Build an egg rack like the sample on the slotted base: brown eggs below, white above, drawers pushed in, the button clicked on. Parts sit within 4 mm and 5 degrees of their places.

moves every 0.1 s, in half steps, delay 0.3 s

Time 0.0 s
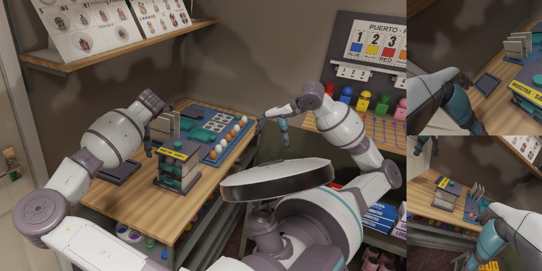C531 R579655523500600500428500570119t521486652i530630654m506630655e683674488 L443660500500600499571499430119t522514652i530370654m506370654e410637383

hold
R500496500 L500496500
R500488498e495496505 L500486498e502516509
R500476498e492488506 L500474498e503520515
R500464500e494476507 L500464500e507512516
R502456500e494468507 L500456500e509500516
R502448498e492460508 L502448500e511490515
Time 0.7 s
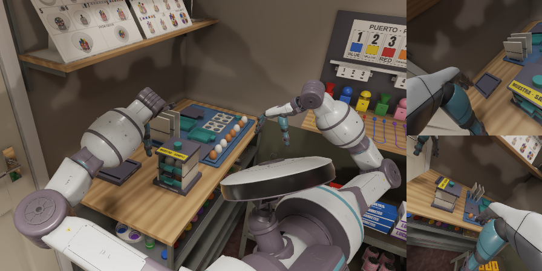C531 R579652523500600500428500570119t521486652i530630654m506630655e682672489 L443656500500600499572499430119t522514652i530370654m506370654e411639384

R500442500502500500500e494454509 L500442500e513482515
R498454500e497460505 L500456500500500502500e510482510
R498464500e497468503 L500464500e509484506
R500464500e498466502 L500464500e507480504
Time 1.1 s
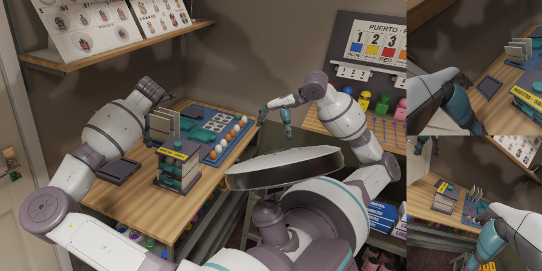C531 R579642523500600501428499570119t521486652i530630654m506630655e681664491 L443646500500600499571499430119t522514652i530370654m506370654e413637388

R500458500e498460502 L500456500e509474506
R500454500e498458502 L500456500e509474506
R500454500e498456502 L500454500e509472506
R500454500e500458502 L500454500e509472504
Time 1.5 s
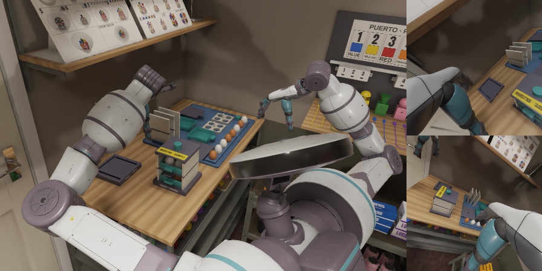C531 R579633523500600501428499570119t521486652i530630654m506630655e680657491 L443637500500600499571500430119t522514652i530370654m506370654e415633389

R500456500e500458502 L500456500e509472504
R500456500e500458502 L500454500e511474507
R502456500e500460502 L500456500e509472504
R500460500e500464500 L500460500e509474504
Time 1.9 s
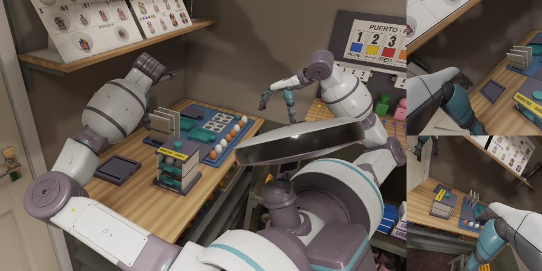C531 R579624523500600501428499570119t521486652i530630654m506630655e680647492 L443627500500600500571500430119t522514652i530370654m506370654e417627390

R500460500e500462500 L500460500e510474502
R500458500e500460500 L500460500e512474503
R500456500e500458500 L500458500e513474505
R500460500e500460500 L500460500e515478505
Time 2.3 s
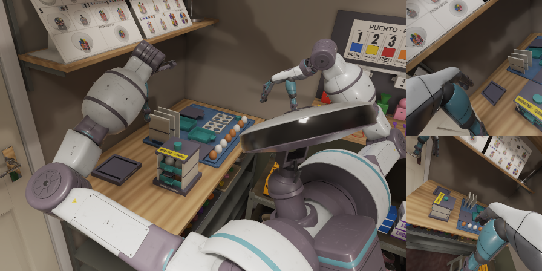C531 R579615523500600501428499570119t521486652i530630654m506630655e680639492 L443618500500600499571500430119t522514652i530370654m506370654e419621391

R500466500e500464498 L500468502e516482504
R500474502e501472496 L500478502e516486502
R498486502498500500500e498484498 Le515502505
R498498502e496494501 L498504502
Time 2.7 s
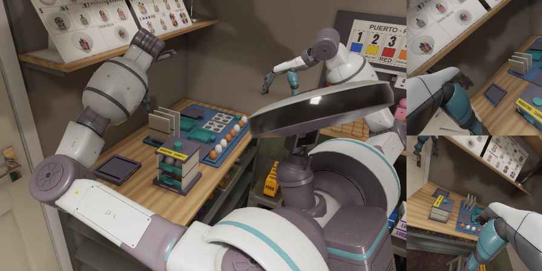C531 R579606523500600501428499570119t521486652i530630654m506630655e680631492 L443610500500600500571500430119t522514652i530370654m506370654e422617392

Re497504503 Le505518505
L498498502500500500500
hold
hold
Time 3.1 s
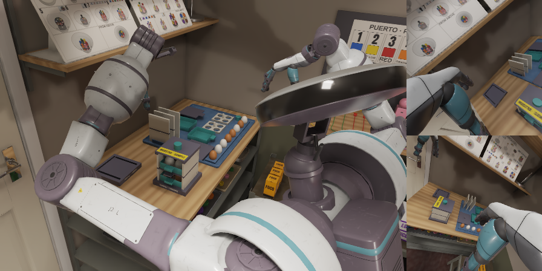C531 R579605523500600500428500570119t521486652i530630654m506630655e679629492 L443610500500600499571500430119t522514652i530370654m506370654e424618393

hold
R500500500e507494495
Re512484491
hold
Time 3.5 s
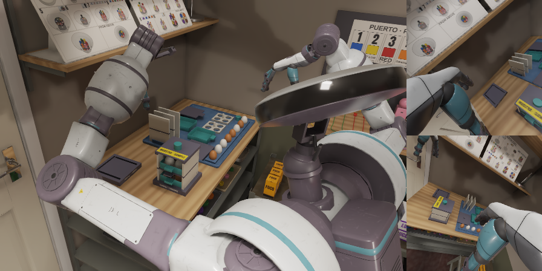C531 R579605523500600500428500570119t521486652i530630654m506630655e679629492 L443610500500600499571500430119t522514652i530370654m506370654e424618393

Re510484492
Re512486491
hold
Re510486492
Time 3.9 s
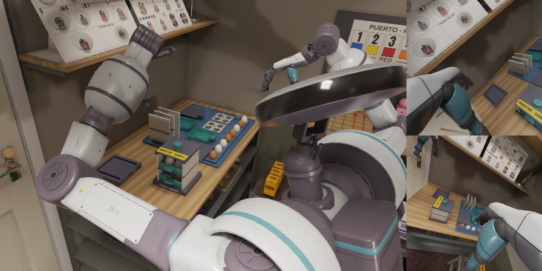C531 R579605523500600500428500570119t521486652i530630654m506630655e681626490 L443610500500600499571500430119t522514652i530370654m506370654e424618393

hold
Re510486492
hold
Re510488492
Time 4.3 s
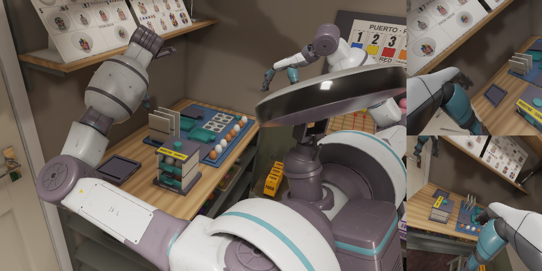C531 R579605523500600500428500570119t521486652i530630654m506630655e683624488 L443610500500600499571500430119t522514652i530370654m506370654e424618394

hold
Re510488492
hold
Re510488492
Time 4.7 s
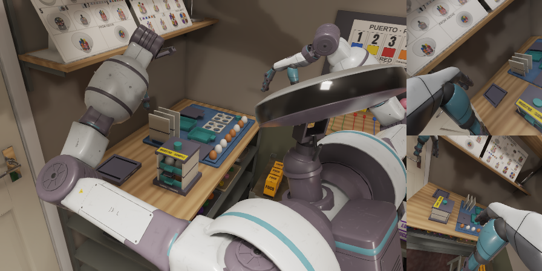C531 R579605523500600500428500570119t521486652i530630654m506630655e685621487 L443610500500600499571500430119t522514652i530370654m506370654e424618393

hold
Re508488494
hold
Re510486492
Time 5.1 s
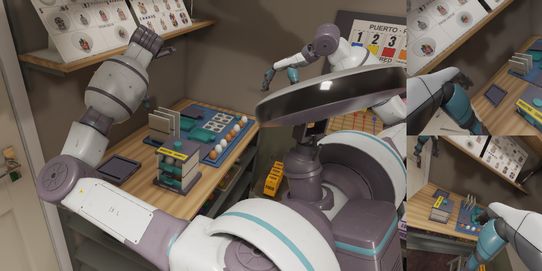C531 R579605523500600500428500570119t521486652i530630654m506630655e687619486 L443610500500600499571500430119t522514652i530370654m506370654e424618393

hold
Re508488494
hold
Re508488494
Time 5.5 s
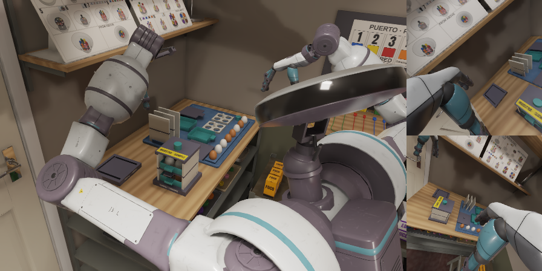C531 R579605523500600500428500570119t521486652i530630654m506630655e688617484 L443610500500600499571500430119t522514652i530370654m506370654e424618393

hold
hold
hold
hold
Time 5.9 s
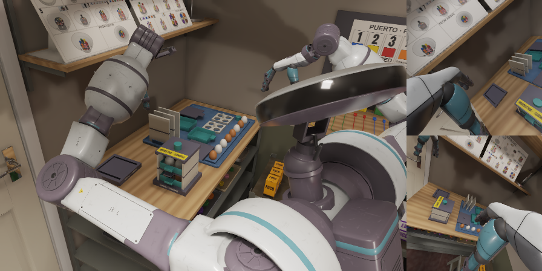C531 R579605523500600500428500570119t521486652i530630654m506630655e689615483 L443609500500600499571500430119t522514652i530370654m506370654e425618393

hold
Ri499500500m500498500
Ri497500500m500476498
Ri494500500m501446482
Ri493500499m502434454
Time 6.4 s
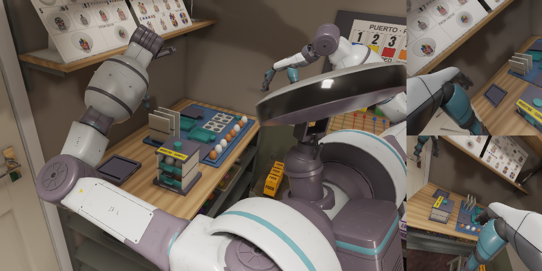C531 R579605523500600500428500570119t521486652i530630654m506630654e689615483 L443610500500600499571500430119t522514652i530370654m506370654e424618393

Rm502453449
Rm502480464
hold
Rm500498492
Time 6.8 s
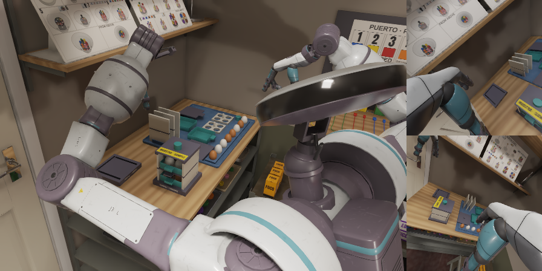C531 R579605523500600500428500570085t521486652i522626654m508557606e689615483 L443610500500600499571500430119t522514652i530370654m506370654e425618393

Ri499499500m500499494
Rt500503501i499496500 L495506485e486492482
Rt500507501i500493500 L488514460e465482447
Rt500510501i500493499 L477522431e448472410
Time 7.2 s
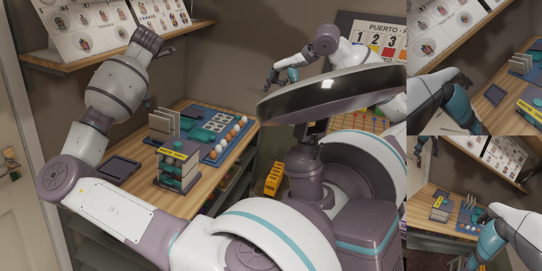C531 R579605523500600500428500570083t521486652i522624654m508554595e689615483 L443610500500600499571500430119t522514652i530370654m506370654e425618393

Rt500511501i500493499 L471524409e441458380
Rt500510500i500493499 L468534398e444462368
Rt500510500i500492500 L466536396e454488375
Rt500511500i500490500 L468538398e466516386
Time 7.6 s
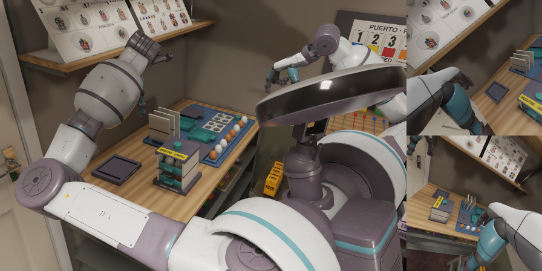C531 R579605523500600500428500570067t522497653i521614655m508554593e689615483 L439614489499600499571500430119t522514652i530370654m506370654e415612377

Rt500511500i500489500 L467538400e474528389
Rt500511500i500489500 L468538398e480528389
Rt500510500i501489500 L466538396
Rt500510500i501490500 L466536396
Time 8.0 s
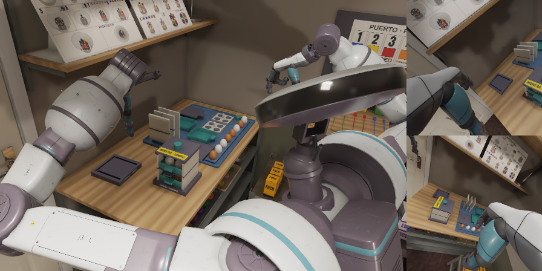C531 R579605523500600500428500570048t522510654i521602655m508554593e689615483 L432622467499600500571501430119t522514652i530370654m506370654e407613352

Rt500509500i501489500 L466536396
Rt500510500i500495500 L468538398
Rt500510500i500495500 L467536400e510510373
Rt500499500i500498500 L467536400e517502371
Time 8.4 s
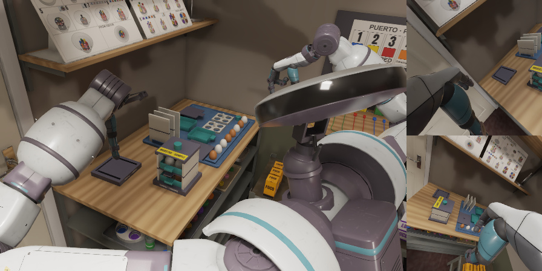C531 R579605523500600500428500570029t522522654i523589655m508554593e689615483 L425630446500600500571500430119t522514652i530370654m506370654e405619327

Rt500505498i501490498m500500498 L468536398e525506370
Rt500502500i500499500m500501500 L468538396500498500500e533512370
Rt500505500i500500501 L468536398
Ri500502501m500500501 L468538398
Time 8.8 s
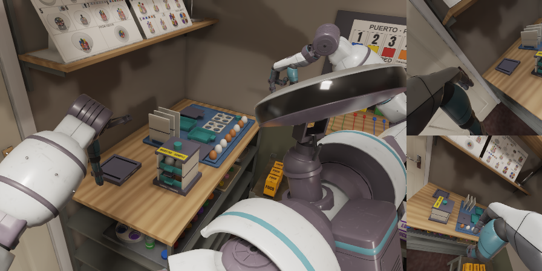C531 R579605523500600500428500570017t522530653i523580654m508554592e689615483 L418638422500600500571500430119t522514652i530370654m506370654e409621301

Rt500506499i501493499m500500499 L467536400
Rt500501500i500499500m500499500 L467536400
Rm500500501 L468536398
Rm500500501 L470534405
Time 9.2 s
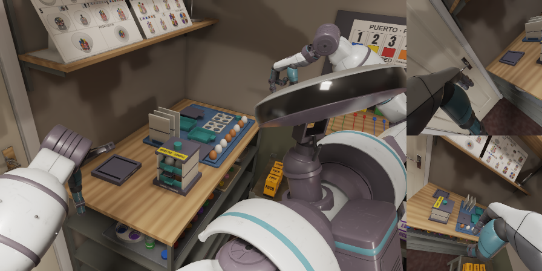C531 R579605523500600500428500570012t522535653i524579654m508554592e689616483 L411646401499600500572500430119t522514652i530370654m506370654e419620273

L472530416
L478524434
L484518451
L490512473
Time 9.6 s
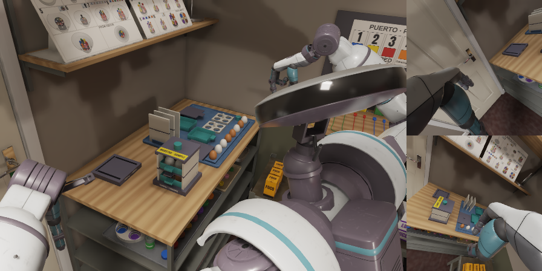C531 R579605523500600500428500570014t522534653i523582655m509554593e689615483 L405652384500600500572500430119t522514652i530370654m506370654e434610250

L494504488
hold
hold
hold
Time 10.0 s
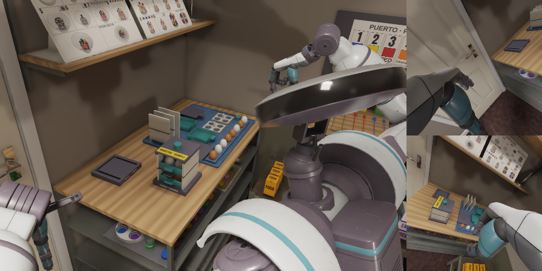C531 R579605523500600500428500570014t522533653i523582655m509554593e689615483 L403655377500600500572500430119t522514652i530370654m506370654e440605244

B500499501
B502496503
B504492506
B506488510
B507484513
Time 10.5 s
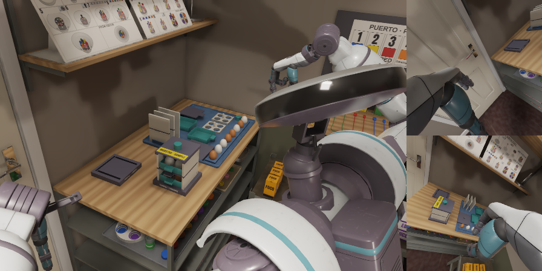C531 R578605523500600500428500570014t522533653i523582655m509554593e689615484 L403655377500600500572500431119t522514652i530370654m506370654e441605244

B509480516
B511477519
B513474522
B514471525
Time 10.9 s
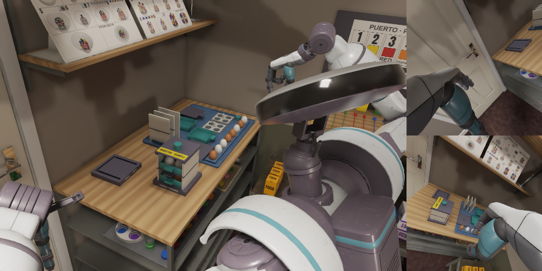C531 R575605529500600500426500568014t522533653i523582655m509554593e686615495 L404655377500600500574500433119t522514652i530370654m506370654e447605246

B516468527
B517466528
B518464530
B518463531
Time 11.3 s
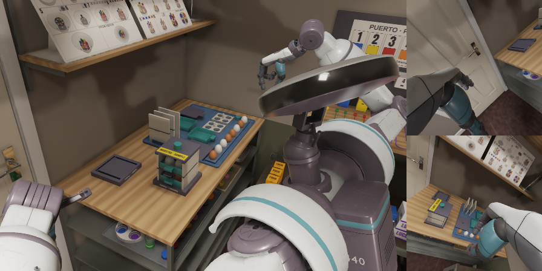C531 R568605540500600500422500562014t522533653i523582655m509554593e680615515 L407655378500600500578500438119t522514652i530370654m506370654e459605250

B519462532
B519461533
B520460534
B520460534
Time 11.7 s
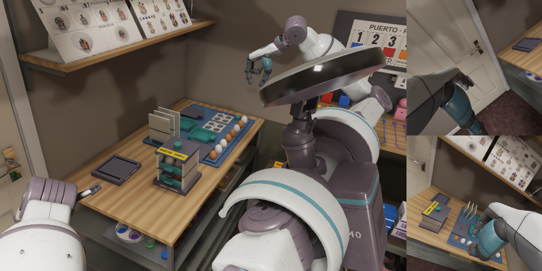C531 R556605556500600500417500555014t522533653i523582655m509554593e671615540 L411655379500600500583500445119t522514652i530370654m506370654e474605257

B519461533
B518462532
B518463530
B518465529
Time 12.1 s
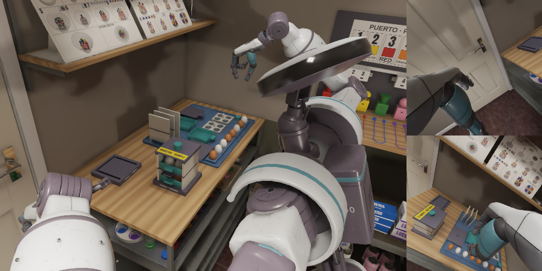C531 R541605573500600500411500546014t522533653i523582655m509554593e658615567 L415655381500600500589500454119t522514652i530370654m506370654e490605265

B517467528
B515469526
B513472524
B512475521
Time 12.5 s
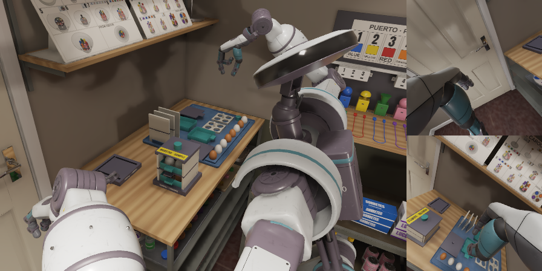C531 R529605583500600500408500539014t522533653i523582655m509554593e644615589 L418654383500600500592500461119t522514652i530370654m506370654e503605274

B511478518
B509481515
B507485512
B505489509
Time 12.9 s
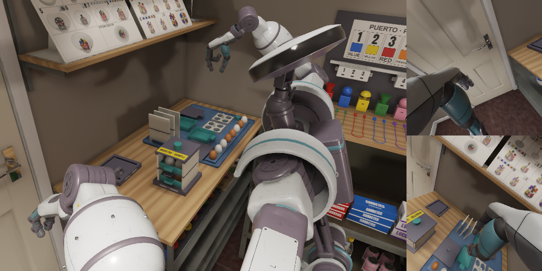C531 R518605592500600500406500533014t522533653i523582655m509554593e633615604 L421654385500600500595500468119t522514652i530370654m506370654e512605281

B503494506
hold
hold
hold
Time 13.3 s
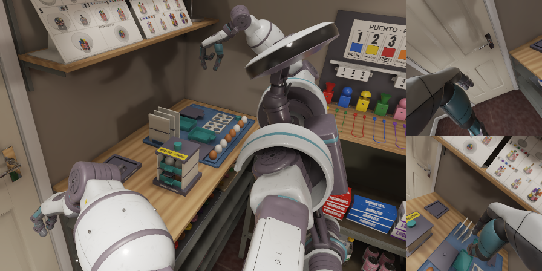C531 R512605596500600500405500530014t522533653i523582655m509554593e628615611 L422655386500600500596500471119t522514652i530370654m506370654e516605285

hold
hold
hold
hold
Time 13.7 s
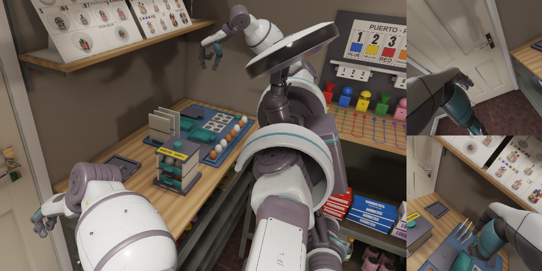C531 R511605595500600500404500529014t522533653i523582655m509554593e627615611 L422655385500600500596500471119t522514652i530370654m506370654e516605284

hold
R506518518500504500500
R514538540500508500500
R521558560500512500500
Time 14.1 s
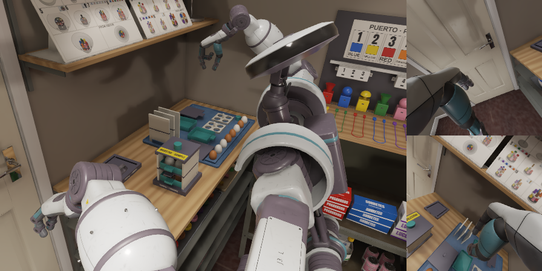C531 R511605596500600500404500529014t522533653i523582655m509554593e627615611 L422655386500600500596500471119t522514652i530370654m506370654e516605284

R527566572500514500500
R527574578500516500500
R527574578502516500500e552528469
R527574578502516500500
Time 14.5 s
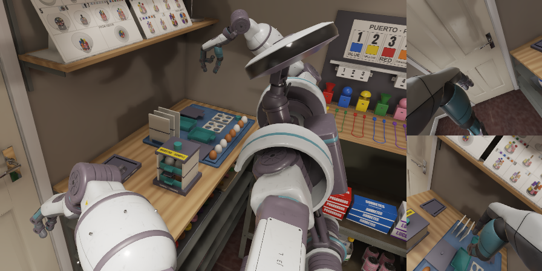C531 R514614605501600500407501535014t522533653i523582655m509554593e635622607 L422655386500600500596500471119t522514652i530370654m506370654e516605284

R527574578502516500500
R527576578502518500500
R527574578502518500500
R527574578502516500500e530512478
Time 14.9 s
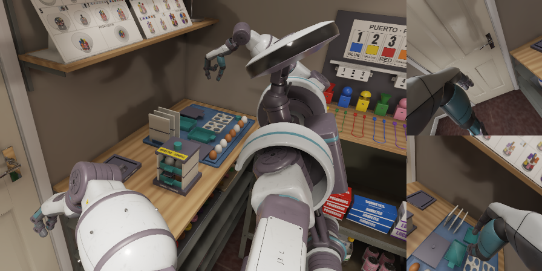C531 R520629621501600499411501546014t522533653i523582655m509554593e645628601 L422654386500600500596500471119t522514652i530370654m506370654e516604284

R527574580502516500500e529506480
R527574580502516500500
R527574578502516500500
R526574578502516500500
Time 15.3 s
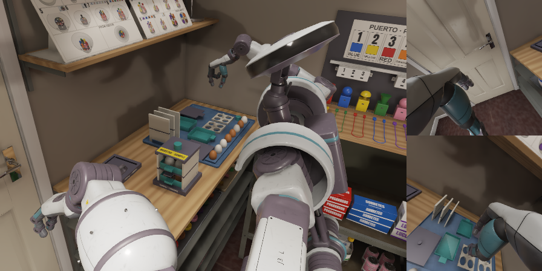C531 R525645638501600499417501556014t522533653i523582655m509554593e651631597 L422655386500600500596500471119t522514652i530370654m506370654e516605284

R527574580504518501500
R527574580504518501500e508504494
R527574578502516502500e505496497
R526574578502516500500
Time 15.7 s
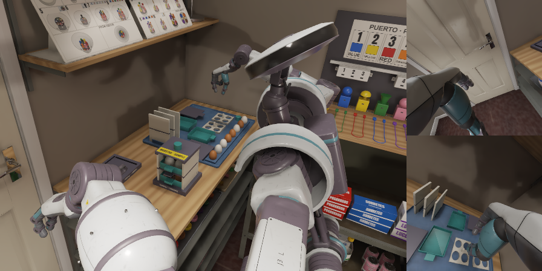C531 R531660654501600499424501566014t522533653i523582655m509554593e654633595 L422655386500600500596500471119t522514652i530370654m506370654e516605284

R526574578502516500500
R525574579504518501500
R527574580504518501500
R527574578502516500500e483498513
